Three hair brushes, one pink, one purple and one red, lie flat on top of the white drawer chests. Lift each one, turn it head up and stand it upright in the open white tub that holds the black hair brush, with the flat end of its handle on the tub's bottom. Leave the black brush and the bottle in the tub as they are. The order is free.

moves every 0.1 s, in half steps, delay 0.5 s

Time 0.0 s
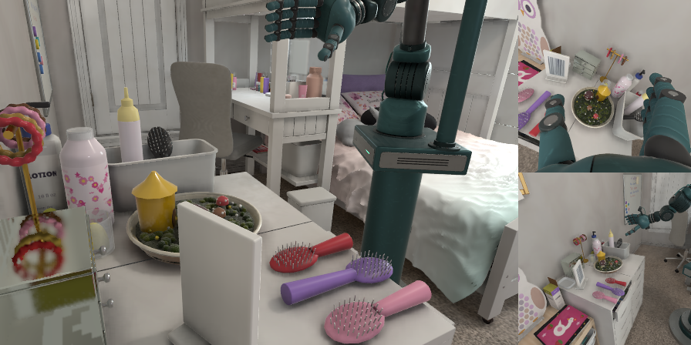C520 R517500436425533443434461564126t500424645i535574647m512574647r488574647l465574647

hold
R500502496501500497500t500503500i500496500m500496500r500496500l500496500
R498506489500502493500t500507500i500493500m500493500r500493500l500493500
R494516475500504486500t500510500i500490500m500490500r500490500l500490500
R492524462500504478500t500510500i500490500m500490500r500490500l500490500
R488532448499506469500t500509499i500490499m500490499r500490499l500490499
R487536442499508465500t500508499i500489499m500489499r500489499l500489499
R486540438502508463500t500507500i500489500m500489500r500489500l500489500
R487542435502508463500t500506499i500489500m500489500r500489500l500489500
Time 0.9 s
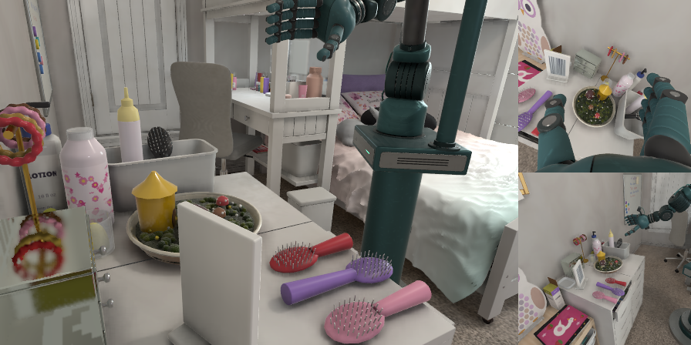C520 R516502434426537444433464565118t500430645i535567647m512567647r488567647l465567647

R486542433504508462500t500507499i500489500m500489500r500489500l500489500
R486542433504508462500t500508499i500488500m500488500r500488500l500488500
R483542433505508463500t500509500i500488500m500488500r500488500l500488500
R483544433507508462500t500510500i500488500m500488500r500488500l500488500
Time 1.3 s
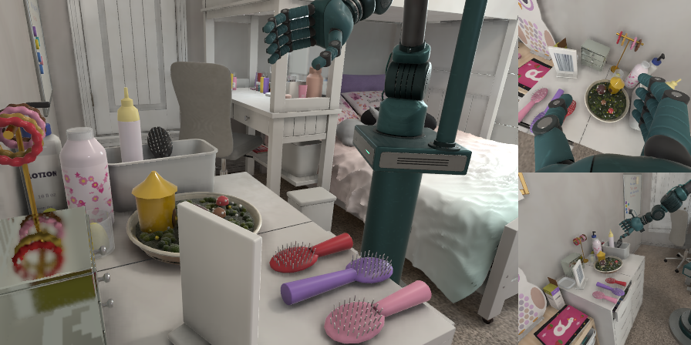C520 R514509423433553448430480568096t500439645i535554646m512554646r488554646l465554646

R489546434510508463500t500511500i500494500m500494500r500494500l500494500
R495548439510508463500t500512500i500495500m500495500r500495500l500495500
R508554457511510465500t500511500i500496500m500496500r500496500l500496500
R522560474513510465500t500511500
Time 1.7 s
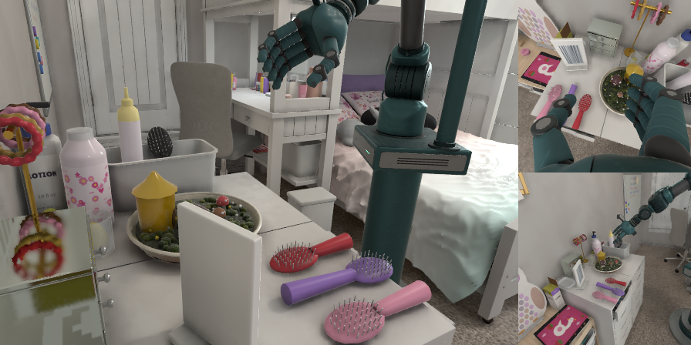C520 R511518409447570453431496572076t500446644i535540647m512540647r488540647l465540647

R538566490516508466500t500511500
R548570498517508468500t500507499i500496500m500496500r500496500l500496500
R553572502520508468500t500501500i500499500m500499500r500499500l500499500
R555576505523508469500t500502500
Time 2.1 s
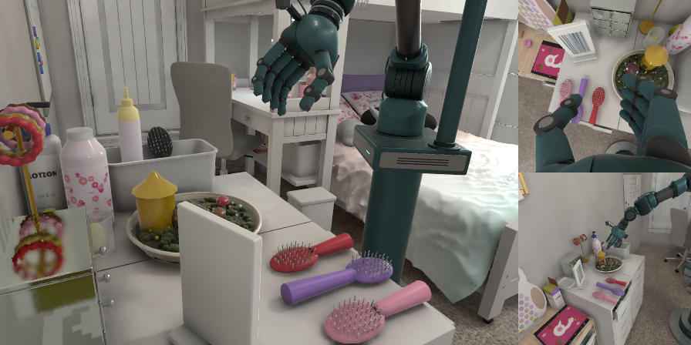C520 R510529398464585461436508577058t500456645i535533647m512533647r488533647l465533647

R555578505524508471500t500503500i500501500m500501500r500501500l500501500
R557578504526508474500t500503500
R556580502529506474500
R552582503530506476500
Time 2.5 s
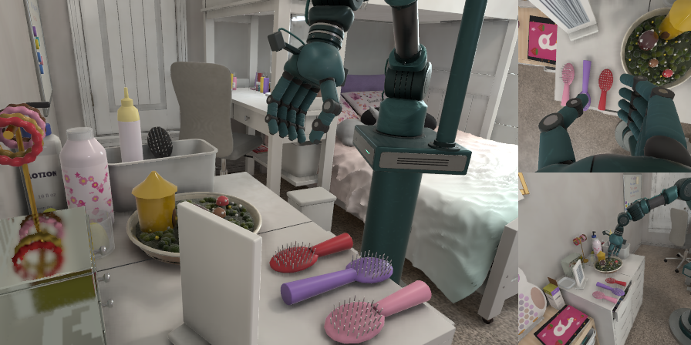C520 R520543396483595474444512582047t500465644i535529647m512529647r488529647l465529647

R540582503529506479500
R529580501530506483500
R516568499525504487500
R507548500516502492500
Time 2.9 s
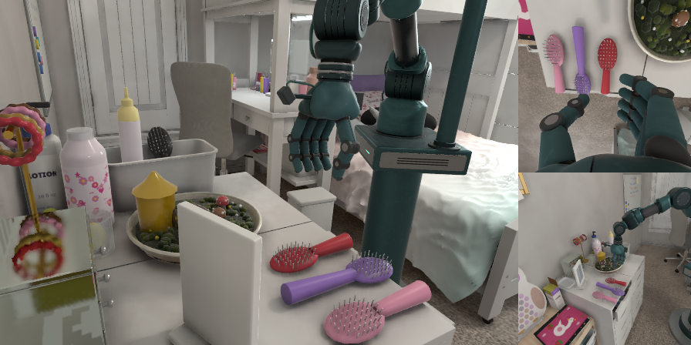C520 R531558398500600492450507586046t500466645i535530647m512530647r488530647l465530647

R500524500
R500510500503500498500
hold
hold
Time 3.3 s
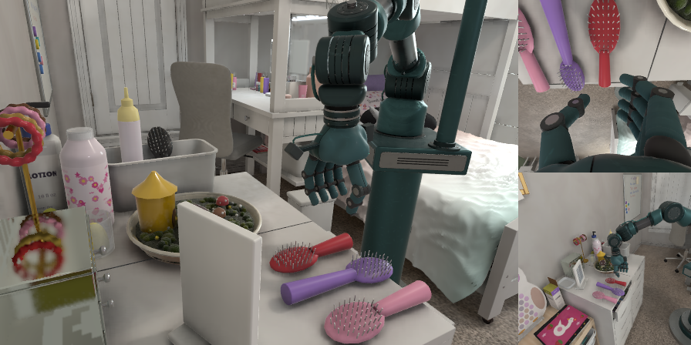C520 R538574398513598512454495589045t500467645i535530647m512530647r488530647l465530647

hold
R494508499
R489520498
R483536496
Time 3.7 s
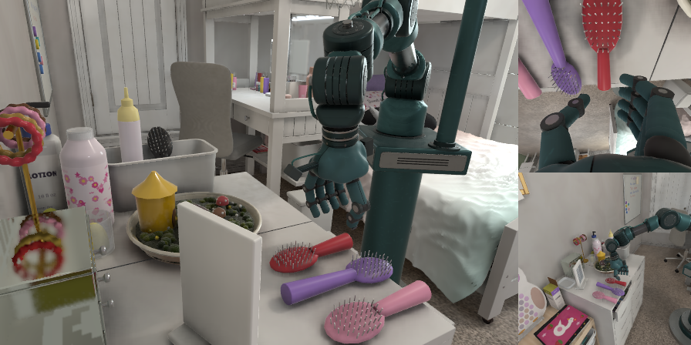C520 R538578398515598516454493589045t500467645i535530647m512530647r488530647l465530647

R483546496
R486548497
R493544497498500501500
R496538498
R500536500t500502500i500498500m500498500r500498500l500498500
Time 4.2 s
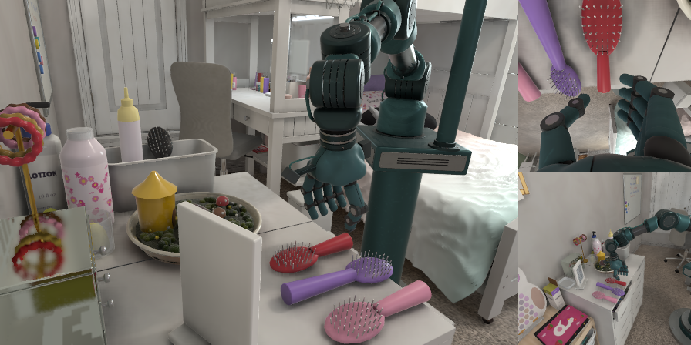C520 R537580398515598516454493589045t500467645i535530647m512530647r488530647l465530647

R500526500t500505500i500495500m500495500r500495500l500495500
R500518500t500505500
Rt500502500i500499500m500499500r500499500l500499500
Rt500509498i500497499m500497499r500497499l500497499
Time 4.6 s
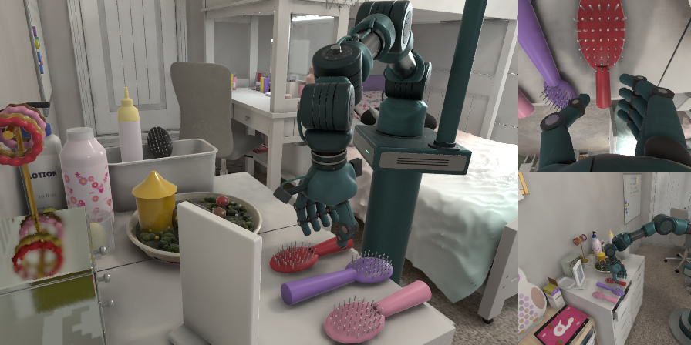C520 R535589398515598515454493589045t500467645i535530647m512530647r488530647l465530647

Rt500501500i500499500m500499500r500499500l500499500
Rt500506499i500498500m500498500r500498500l500498500
Rt500500501i500500501m500500501r500500501l500500501
Rt500504500i500496500m500496500r500496500l500496500
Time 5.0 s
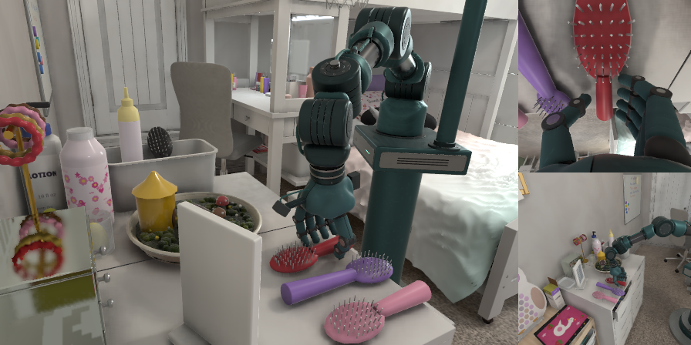C520 R534594398515598515454493589038t500470645i535526647m512526647r488526647l465526647

Rt500506500i500493500m500493500r500493500l500493500
Rt500507500i500490500m500490500r500490500l500490500
Rt500505500i500495500m500495500r500495500l500495500
Rt500499500i500501500m500495500r500499500l500501500
Rt500508498i500498499m500499499r500498499l500498499
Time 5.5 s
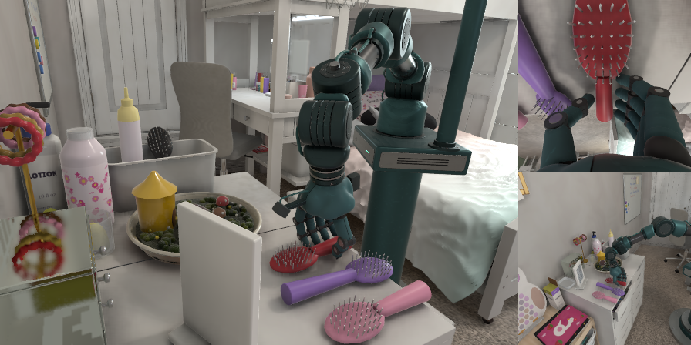C520 R534594398515598515454493589032t500474644i535524647m512524647r488524647l465524647

Rt500515495i500495498m500496498r500495498l500494498
Rt500521491i500491497m500494497r500493497l500491497
Rt500519492r500492497
Rt500519492m500493497l500491497
